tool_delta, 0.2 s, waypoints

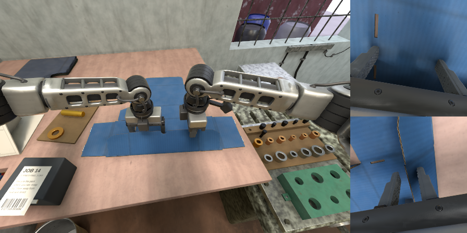R 58 409 301, 0 100 6, 7 6 -100, 30. L -101 455 318, 0 100 1, 100 0 4, 99. Base. Head 0 49. Camera 470, 0 75 66, 100 0 0

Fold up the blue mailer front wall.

R504503500500500500499 L496499520501498500501 B500500500
